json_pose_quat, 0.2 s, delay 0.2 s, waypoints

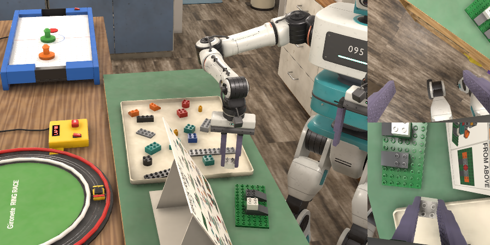R 473 -214 83, 0 0 -100, 52 -86 0, 30. L 414 151 253, 0 0 -100, 0 -100 0, 128. Base. Camera 1664 483 1042, -69 -51 -51, -60 80 2
{"right": {"position": [0.473, -0.214, 0.083], "rotation": [0.000, -0.964, -0.267, 0.000], "gripper": 0.030}, "left": {"position": [0.414, 0.151, 0.253], "rotation": [0.001, -1.000, -0.001, 0.000], "gripper": 0.128}, "base": [0.000, 0.000, 0.000]}

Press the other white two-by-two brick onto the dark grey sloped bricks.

{"right": {"position": [0.497, -0.135, 0.081], "rotation": [0.000, -0.968, -0.251, 0.000], "gripper": 0.000}, "left": {"position": [0.414, 0.152, 0.253], "rotation": [0.000, -1.000, -0.001, 0.000]}}
